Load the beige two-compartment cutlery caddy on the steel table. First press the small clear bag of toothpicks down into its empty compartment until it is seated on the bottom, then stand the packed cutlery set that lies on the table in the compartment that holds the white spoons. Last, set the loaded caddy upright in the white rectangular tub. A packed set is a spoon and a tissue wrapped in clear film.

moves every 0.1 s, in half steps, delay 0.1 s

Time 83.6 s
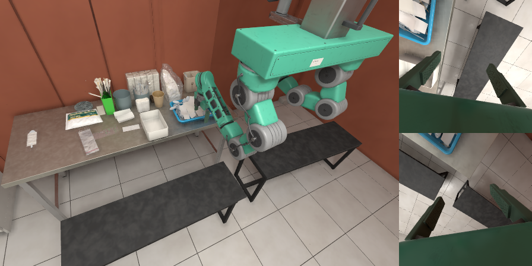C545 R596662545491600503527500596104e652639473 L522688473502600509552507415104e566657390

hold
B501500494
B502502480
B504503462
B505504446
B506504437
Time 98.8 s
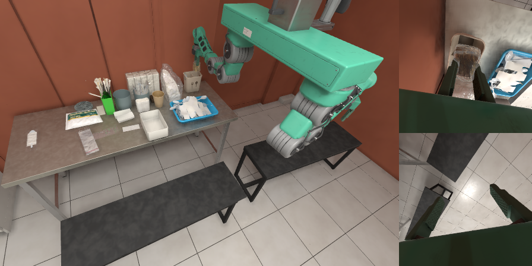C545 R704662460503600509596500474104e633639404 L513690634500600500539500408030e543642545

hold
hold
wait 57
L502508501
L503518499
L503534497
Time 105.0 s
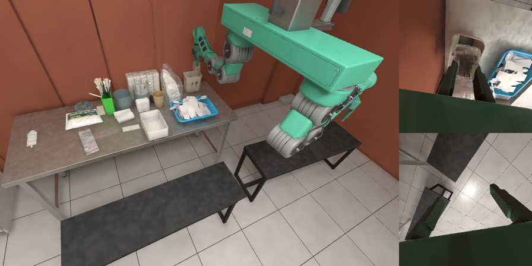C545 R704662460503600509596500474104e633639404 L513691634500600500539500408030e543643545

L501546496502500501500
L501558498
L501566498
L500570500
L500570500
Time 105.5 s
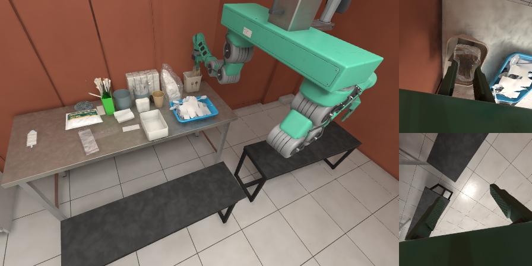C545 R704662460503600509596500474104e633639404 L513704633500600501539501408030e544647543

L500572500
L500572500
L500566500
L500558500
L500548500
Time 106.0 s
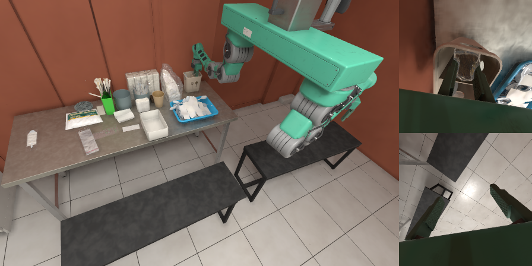C545 R704662460503600509596500474104e633639404 L513722633500600500539500408030e544651544

L499538502
L499526502
L500520500
L500510500
hold
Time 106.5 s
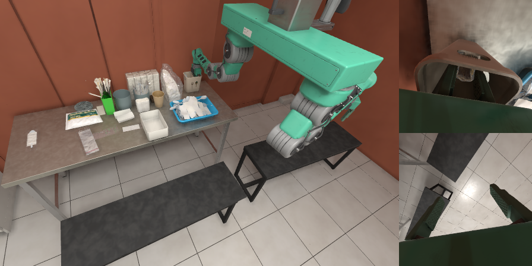C545 R704662460503600509596500474104e633639404 L513730633500600501539501408030e543651544

hold
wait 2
L500500500500502500521
hold
L500500500500500500500
hold
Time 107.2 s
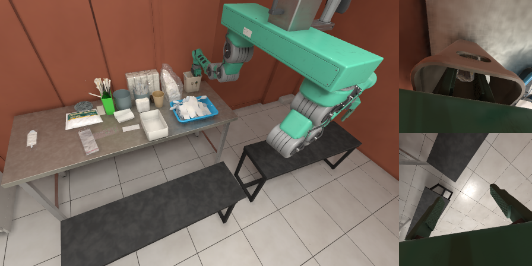C545 R704662460503600509596500474104e633639404 L513730633500600501538501408030e543651544

hold
hold
hold
hold
L500494500
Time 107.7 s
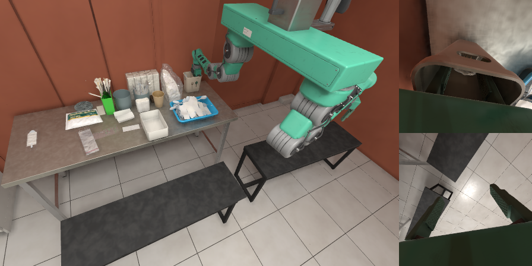C545 R704662460503600509596500474104e633639404 L513730633500600501538501408051e544651544

L500480500
L500466500
L500456500
L501458498500500500490
L500468500
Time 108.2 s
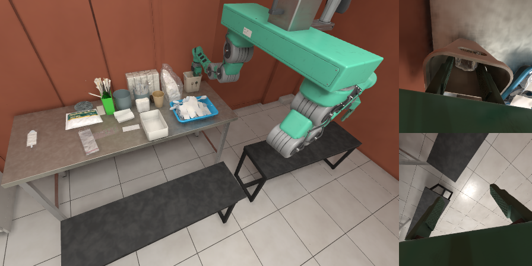C545 R704662460503600509596500474104e633639404 L513723633500600501538501408051e544651543

L501484498
hold
L500498500
hold
L500498500500500500491
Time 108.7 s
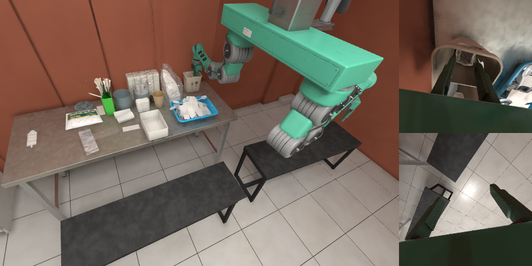C545 R704662460503600509596500474104e633639404 L513720633500600501538501408041e544650543

L500500500
hold
hold
hold
L500500500500500500490
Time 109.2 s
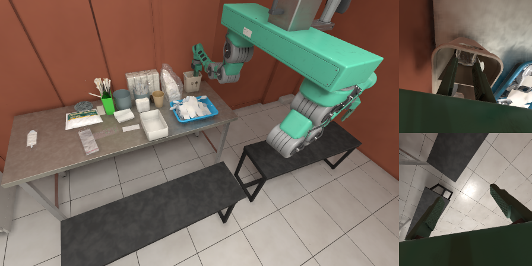C545 R704662460503600509596500474104e633639404 L513720633500600501538501408032e544650543

hold
hold
hold
L500500500500500500492
L500502500
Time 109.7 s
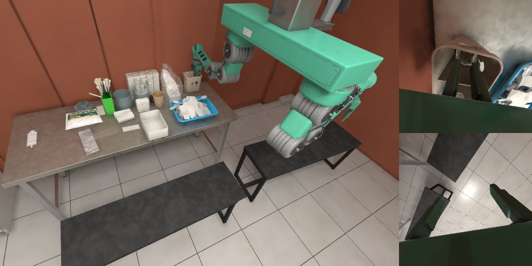C545 R704662460503600509596500474104e633639404 L513720633500600501538501408017e544650543

L500508500500500500495
L500518500
L500528500
L501532498
L500530500
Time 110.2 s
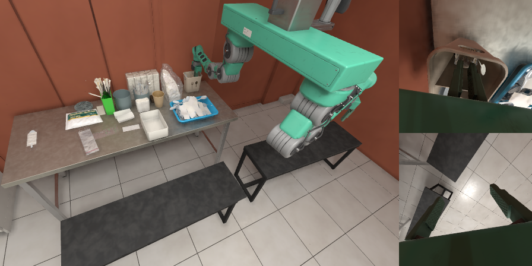C545 R704662460503600509596500474104e633639404 L513725633500600501538501408012e544651543

L500526500
L499520502
L500512500
hold
L501502498
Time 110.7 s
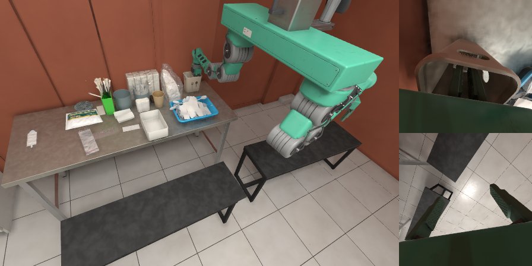C545 R704662460503600509596500474104e633639404 L513729633500600501538501408012e544651544

hold
hold
L500488500
L500468500
L500444500
L500428500
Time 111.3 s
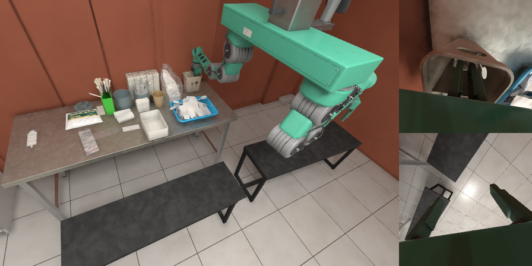C545 R704662460503600509596500474104e633639404 L513723633499600501538501408012e544651543

L499418502
L500418500
L505420491
L512426477
L523436455
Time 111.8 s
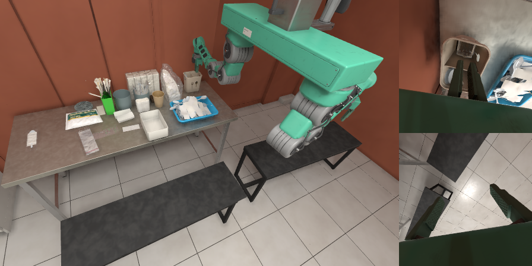C545 R704662460503600509596500474104e633639404 L514703631499600501538502408012e545647541

L531446439499498497505
L536458436502494494500
L533466446508488490511
L528470465511482487500
L521474482514478484515
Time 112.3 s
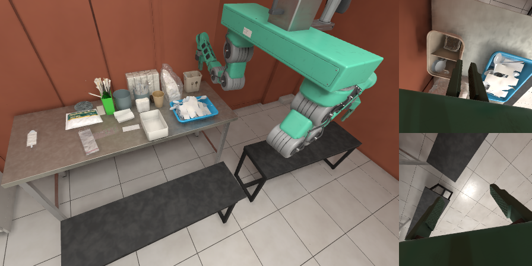C545 R704662460503600509596500474104e633639404 L522692618504600507545504411022e549650527

L518476497517474480500
L515476501520472477509
L514474503520472477500
L514472503522472478511
L513472504522470478500
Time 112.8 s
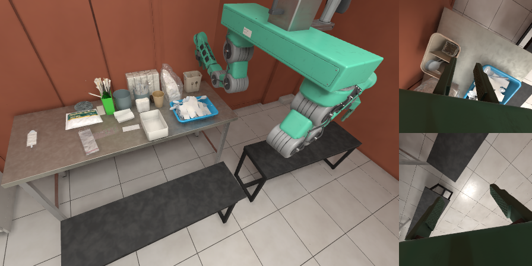C545 R704662460503600509596500474104e633639404 L526686618518595526565508425042e550651518

L514472503522472478510
L512472502520472479500
L512470502520472479509
L509470503522472480500
L509472503522474480509
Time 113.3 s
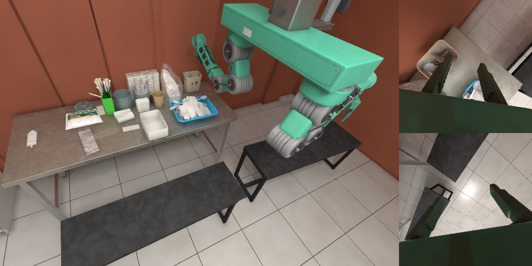C545 R704662460503600509596500474104e633639404 L529679619525585547583507445059e554654508

L509474503520474479500
L509474503520474479507
L508476503518476483500
L506480500515482488500
L502488501509488492500
